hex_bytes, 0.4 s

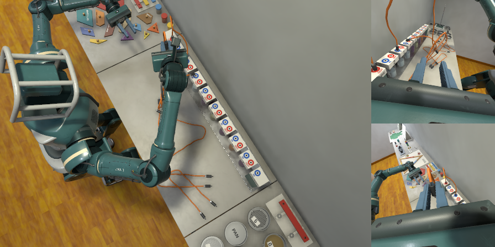R -34 859 539, -15 47 87, 99 1 17, 13. L -214 1158 788, 58 21 -79, -81 0 -59, 30. Base. Camera 1429, 4 96 29, 100 -4 0

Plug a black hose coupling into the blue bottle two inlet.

800800800800800800FED800800800800800800B91800800800
